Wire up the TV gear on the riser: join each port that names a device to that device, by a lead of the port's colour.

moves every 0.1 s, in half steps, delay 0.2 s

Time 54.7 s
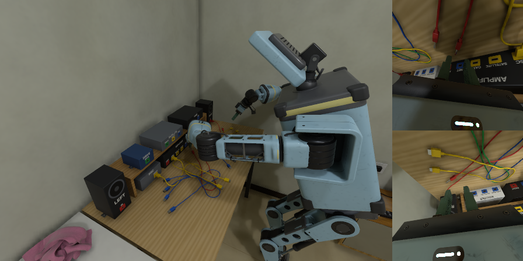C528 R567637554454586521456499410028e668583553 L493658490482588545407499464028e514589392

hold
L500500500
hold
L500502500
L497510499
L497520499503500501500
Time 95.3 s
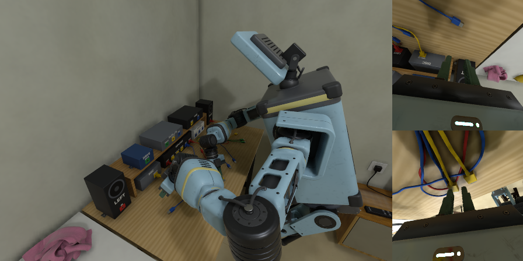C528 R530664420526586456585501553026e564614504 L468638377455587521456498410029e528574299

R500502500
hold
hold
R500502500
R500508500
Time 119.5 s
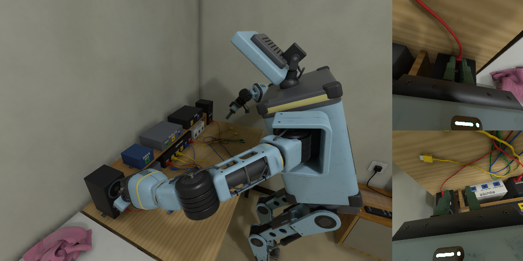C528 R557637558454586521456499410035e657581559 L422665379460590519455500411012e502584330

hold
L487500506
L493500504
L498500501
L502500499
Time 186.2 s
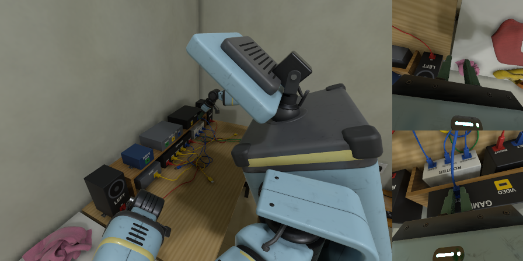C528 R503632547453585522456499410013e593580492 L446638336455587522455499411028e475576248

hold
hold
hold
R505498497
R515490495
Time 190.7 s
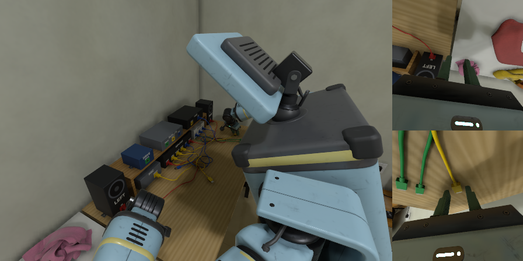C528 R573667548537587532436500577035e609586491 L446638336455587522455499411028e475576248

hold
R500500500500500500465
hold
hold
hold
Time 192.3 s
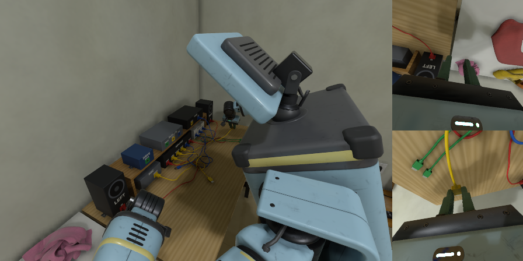C528 R562648540522587544412499547019e619579490 L446638336455587522455499411028e475576248

R427454465501426502500
R427454467500426500500
R427454465500424500500
R423458463500424500500
R422460461500426500500e489490505
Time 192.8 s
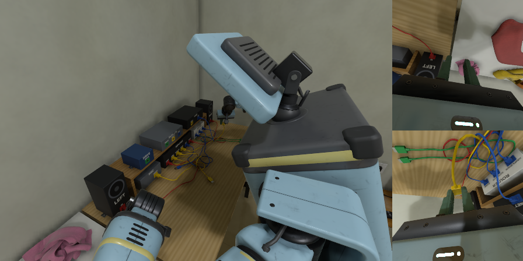C528 R542634530489586549402499478019e623576489 L446638336455587522455499411028e475576248

R413470457500426500500
R408480455500428500500
R407504462499436498500
R410522478500448500500
R424526496500468500500
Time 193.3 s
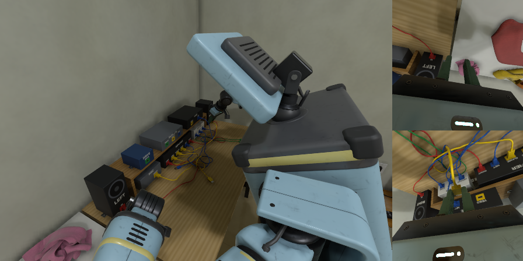C528 R519626519460586531438500421019e619575490 L446638336455587522455499411028e475576248

R443520511500486500500
R462512513500494500500
R480508510
R491502505
R498500501
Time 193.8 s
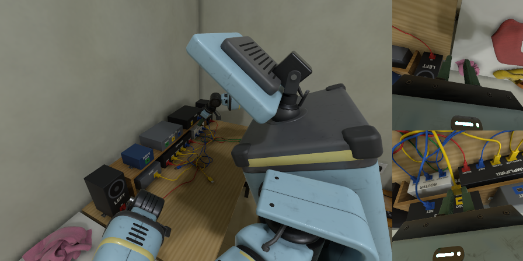C528 R502632519454586522457500410019e604579492 L446638336455587522455499411028e475576248

R500500500
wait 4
R502502499
hold
hold
hold
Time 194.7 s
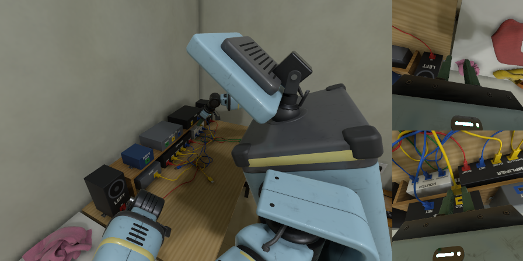C528 R502632519454586522456500410019e602579492 L446638336455587522455499411028e475576248

R493498504
R486498507
R484498508e487494500
R487500509
R487498509
R488500506498500501500
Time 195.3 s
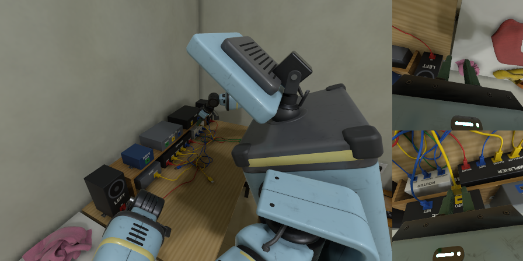C528 R500632520455586522456500410019e600579492 L446638336455587522455499411028e475576248

R489498505
R489500505
R489500505
R489500505
R491498505
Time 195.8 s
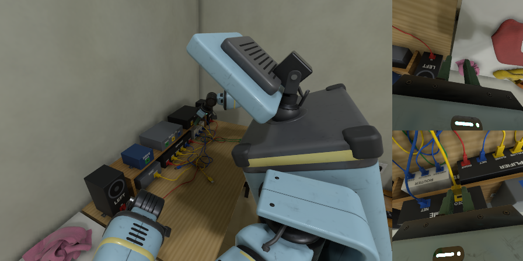C528 R496632522454586521456499410019e597579492 L446638336455587522455499411028e475576248

R491498505
R491500505
R491500505
R491500505
R489498505
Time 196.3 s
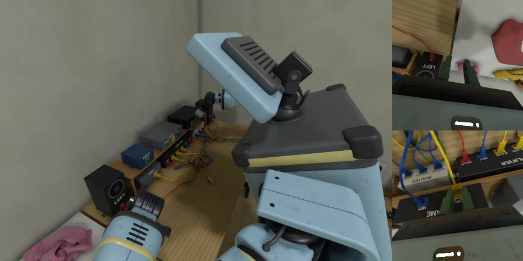C528 R494632524454586521456499410019e594580492 L446638336455587522455499411028e475576248

R488498506
R484498508
R482498509
R480498510
R477498512
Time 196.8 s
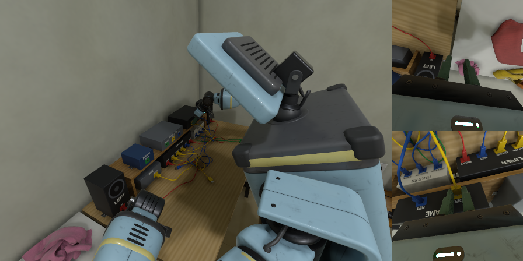C528 R493632524456587520456499410019e591580492 L447638336455587522455499411028e475576248

R475498513
R477498512
hold
hold
R486498507
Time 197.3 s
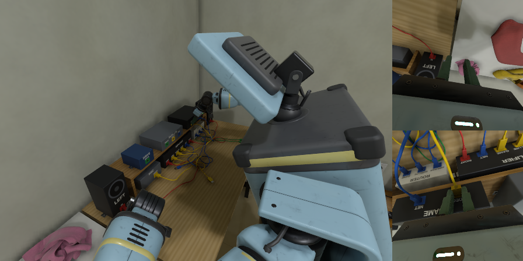C528 R492632525456588520456499410019e589580492 L447638335455587522455499411028e475576248

R493498504
R498500501
R502500499
R504498498
hold
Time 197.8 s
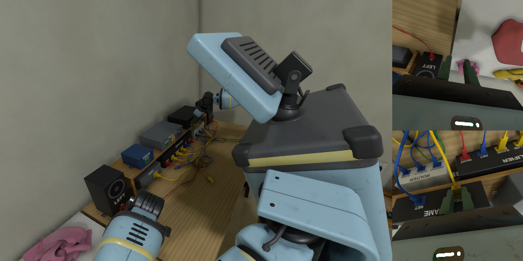C528 R492632525455587521456499410019e591580492 L446638336455587522455499411028e475576248

hold
R503498496500500500516
hold
R502500499
hold
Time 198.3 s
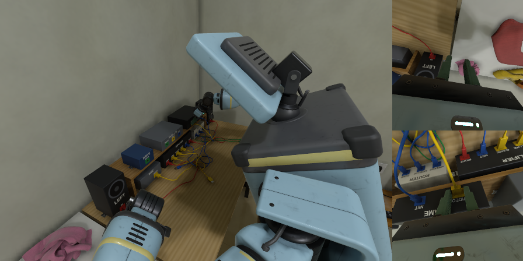C528 R492632524454586521456499410034e592580492 L446638336455587522455499411028e475576248

R502500499
R509490495
R521480489
R547470478500498500500
R567466464500494500500
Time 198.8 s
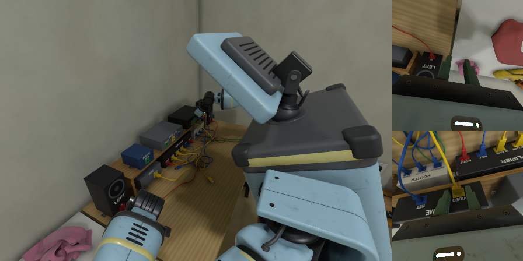C528 R493630524454586521456499410035e593580492 L446638336455587522455499411028e475576248

R573476445500486500500
R565492429500478500494
R529502411500470500500
R491508397499466498500e504494500
R463510391499462498500
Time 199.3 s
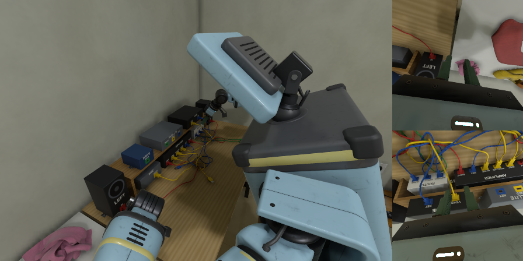C528 R510625510451586516468500405029e612576491 L446638336455587522455499411028e475576248

R453508394498460501500
R452510396498458501500
R452510396500458500500
R452510396500458500500
R452510396500458500500e432506499
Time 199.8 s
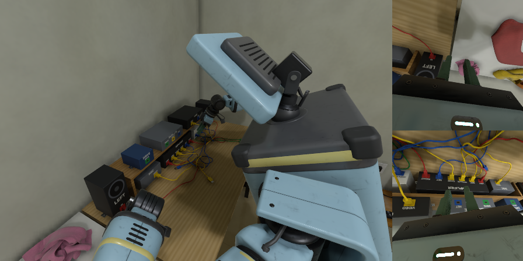C528 R500627481449586497504500400029e606577492 L446638336455587522455499411028e475576248

R452518401500462500500
R450528409500464500500
R449552430499466498500
R449572452500472500500
R456588480500480500500
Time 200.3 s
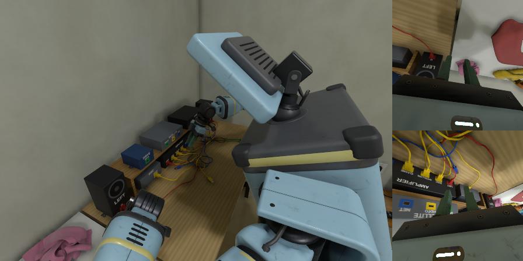C528 R487633454454586479540500408029e587581491 L446638336455587522455499411028e475576248

R463588503498486501500
R472576512498492501500
R479562511e480522488
R486540507
R492522506
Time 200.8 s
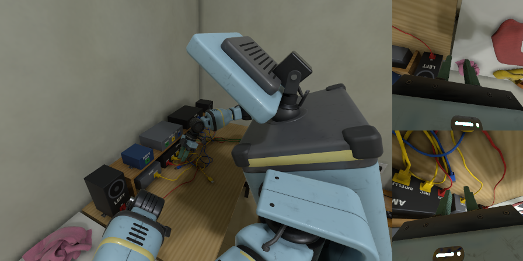C528 R476654451457586472553499415029e574592486 L446638336455587522455499411028e475576248

R497510504
hold
hold
hold
R493502486500512500471
R487504475500522500500
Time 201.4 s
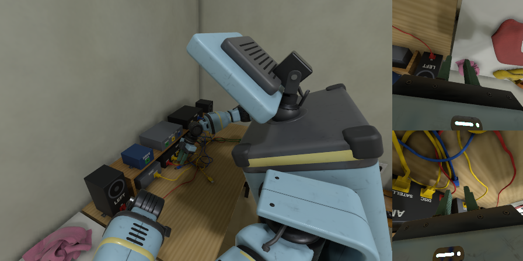C528 R474659452457586472553499415029e572594485 L446638336455587522455499411028e475576248

R490506480503516501500
R496508493
R499516498500500500500
R500524500
R500524500
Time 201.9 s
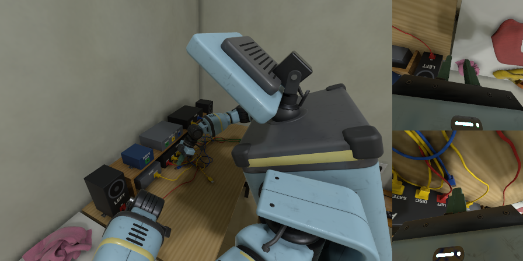C528 R473660448454586478544500410000e570595484 L446638336455587522455499411028e475576248

R500516500
R498508505
R497504508500500500524
R496500506
hold
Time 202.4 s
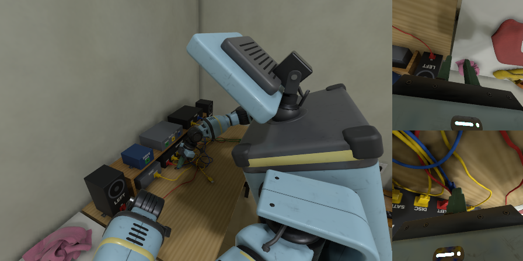C528 R472665449454586477544500410000e569597483 L446638336455587522455499411028e475576248

hold
hold
hold
hold
hold
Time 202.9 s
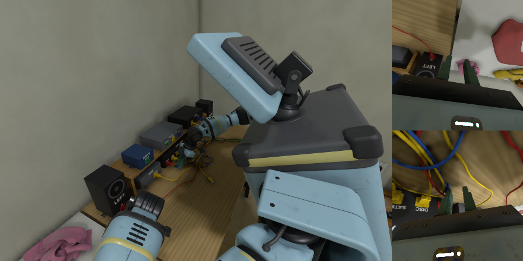C528 R472665449455586477544499410024e569597483 L446638336455587522455499411028e475576248

R498500501
R499500498
R502500490
R507500483
R511502477
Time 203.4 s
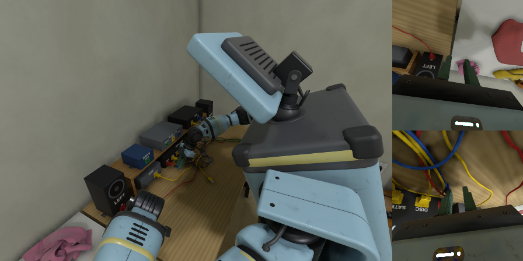C528 R473665449455586477544500410024e569597483 L446638336455587522455499411028e475576248

R512504474
R512500474
R511498477
R508500485
R504500491
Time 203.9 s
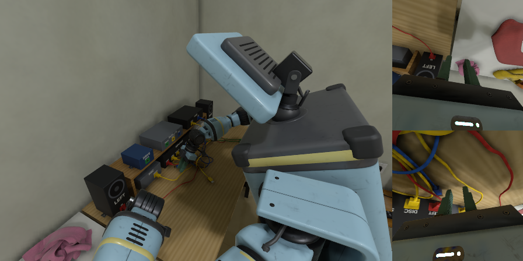C528 R475665443454586477544500410024e570598483 L446638336455587522455499411028e475576248

R501494497
R500488500500500500504e497488504
R498488510
R497490517
R497494520
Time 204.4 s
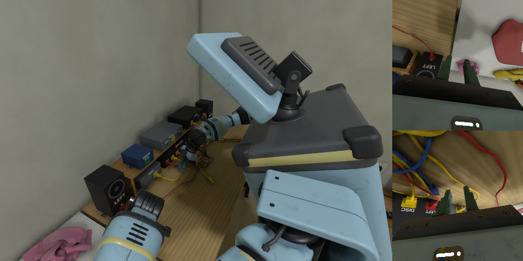C528 R476664441454586477544500410028e570597483 L446638336455587522455499411028e475576248

R496498518
hold
R500500504
hold
R500500500
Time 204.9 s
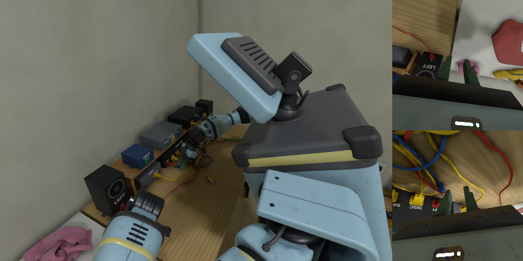C528 R475663445454586477544500410028e571596484 L446638336455587522455499411028e475576248

R500498500500502500512
R496490504500506500500
R489482510500508500500
R484486522500510500500
R481494530500510500500
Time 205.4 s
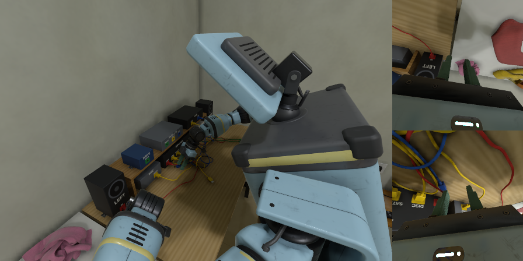C528 R475661446454586479542500409040e571596484 L446638336455587522455499411028e475576248

R486500525500506500500
R491506513
R496516506
R500526500
R502528499
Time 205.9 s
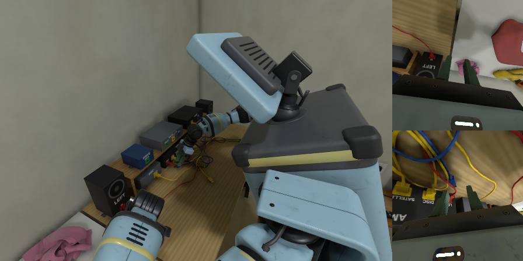C528 R471661452453586481536500407040e570595484 L446638336455587522455499411028e475576248

R500522500
R502514499
R502508495
R506502486
R511500477
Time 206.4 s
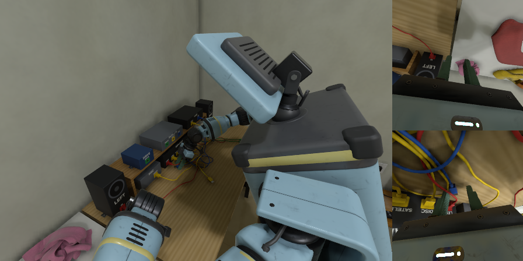C528 R472667451453586481537500407040e569598482 L446638336455587522455499411028e475576248

R514500475
R512500476e501496502
R512502478
R510500484
R507496492499496498500
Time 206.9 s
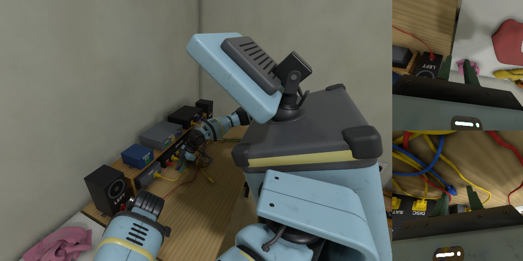C528 R474667446452586481536500407041e570598483 L446638336455587522455499411028e475576248

R503488501499492498500
R502478508499486498500
R501470511498484501488
R500470509498486501500
R501476506500488500500
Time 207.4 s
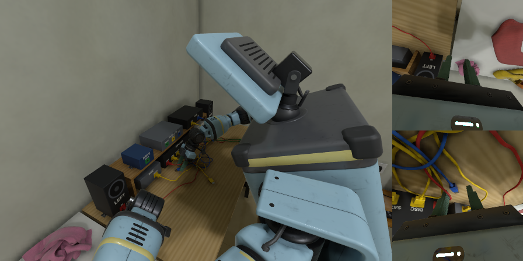C528 R475663446454586478543500410040e570597483 L446638336455587522455499411028e475576248

R501484502
hold
hold
hold
R500494500498496501531
R498494501498494501500
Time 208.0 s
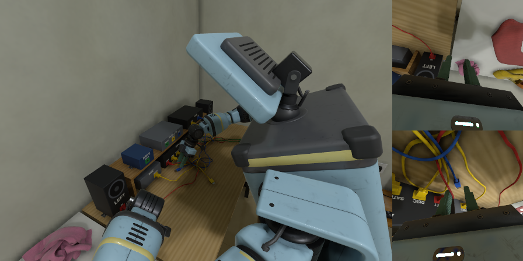C528 R475660448456586475548500412029e571595484 L446638336455587522455499411028e475576248

R497494504
R496494506500498500500
hold
R498498501500500500466
R496498493
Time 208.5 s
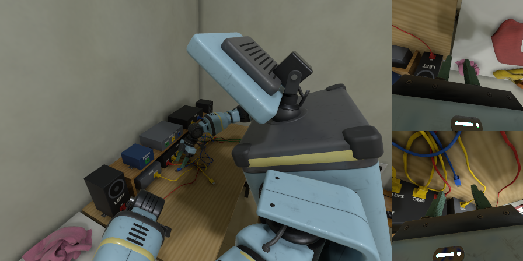C528 R474659448456586473551499414060e571594484 L446638336455587522455499411028e475576248

R493498486
R495502485
R501504488
hold
R501500497
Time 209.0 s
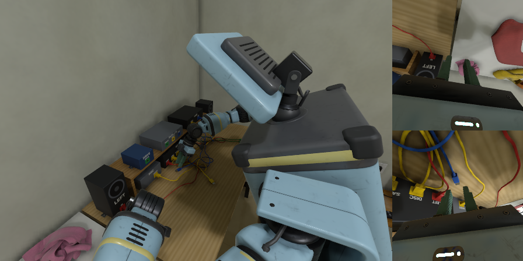C528 R473659446456586473551499414026e569595484 L446638336455587522455499411028e475576248

hold
hold
R501510502500498500497
R504522504500496500500
R504530504500494500500
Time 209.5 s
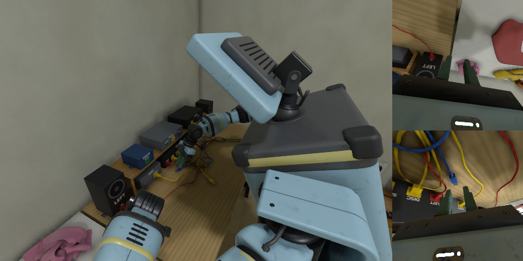C528 R473659445456586473551499414026e569595484 L446638336455587522455499411028e475576248

R504530504e498506496
R502526504500498500500
R501520502
R502516499
R500508500
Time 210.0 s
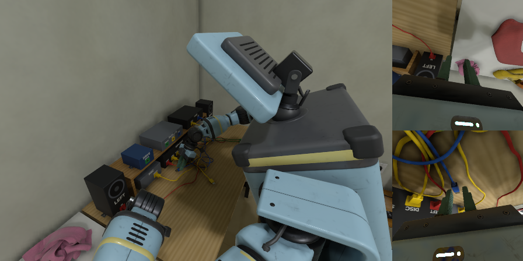C528 R474666446457586472554499416023e569597483 L446638336455587522455499411028e475576248

hold
hold
R500500500500500500477
hold
hold
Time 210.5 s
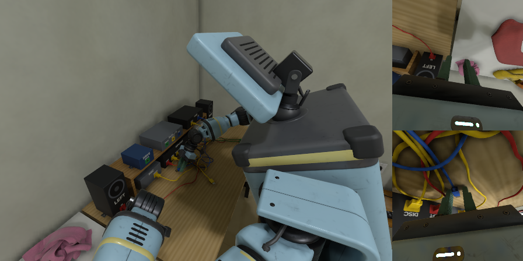C528 R474668446457586472554499416023e569598482 L446638336455587522455499411028e475576248

hold
hold
hold
R504486498
R509470495
R518442491500508500500
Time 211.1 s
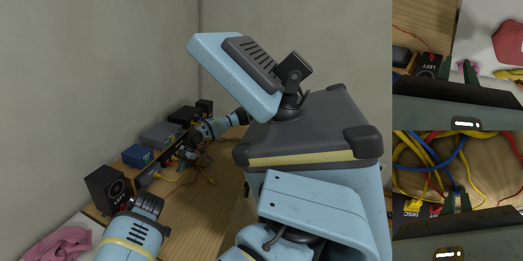C528 R474668446457586472554499416013e569598482 L446638336455587522455499411028e475576248

R525420487500518500500
R529404487500532500500
R533400490500540500500
R538400501500546500500e530456519
R540404518500552500500e534454519
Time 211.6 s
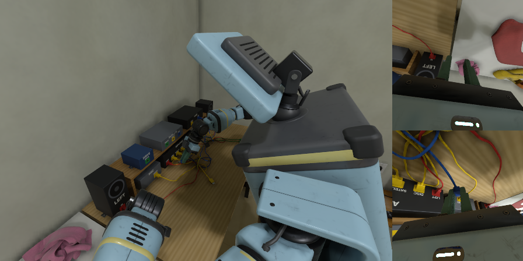C528 R481648443453586480539499408013e575591487 L446638336455587522455499411028e475576248

R546420546500556500500
R547436575498558501500
R539466595497556499500
R525486606499554498500
R499508604500546500500
